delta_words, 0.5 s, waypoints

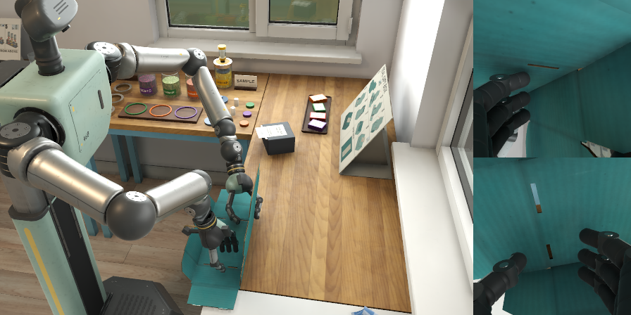R -68 1074 941, 29 96 -1, 25 -7 97, 54, tips 0 -37 145, 23 37 147, 0 35 147, -23 35 147. L 0 1076 1117, 20 59 -78, 98 -7 20, 46, tips 0 33 145, 23 -31 146, 0 -31 146, -23 -31 146. Base. Camera 1913, -2 60 80, 100 3 0

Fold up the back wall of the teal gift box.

R left 25 up 11 near 98 tipaway 2 ccw 29 tipright 2 close 23t500514499i500487499m500488500r500488500 L left 3 down 17 away 1 tipaway 1 close 2t500498500i500500502m500500500r500500500 B500500500
